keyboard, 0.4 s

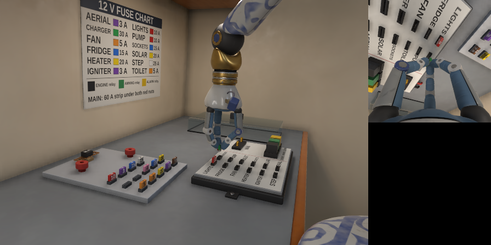R 98 191 652, 0 100 1, -91 0 41, 0, tips 0 -10 145, 4 5 143, -6 5 144. Base. Camera 254, 1 21 98, 100 -5 0

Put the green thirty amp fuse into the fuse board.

> f15 w1 z42
